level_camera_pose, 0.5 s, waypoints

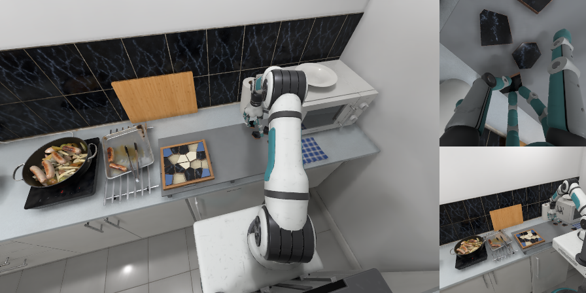R 188 782 734, 0 100 0, -99 0 -14, 21, tips 0 -18 147, 100 -33 140, 11 16 147, -11 15 146, -100 -33 140. Base. Camera 898, 0 81 59, 100 0 0
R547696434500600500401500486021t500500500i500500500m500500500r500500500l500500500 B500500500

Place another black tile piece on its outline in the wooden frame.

R512693400500600500404500473006t500508497i501500500m496494496r504494496l499500500
